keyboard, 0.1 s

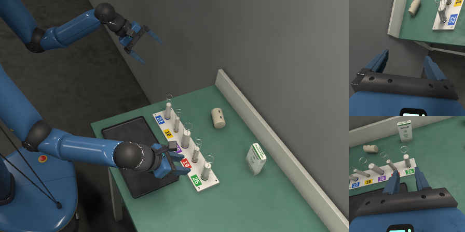R 101 925 579, 73 62 29, 37 0 -93, 41. L -22 869 1060, 75 66 -5, -62 68 -40, 94. Camera 1924, 6 76 64, 100 -8 0

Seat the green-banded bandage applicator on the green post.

esc
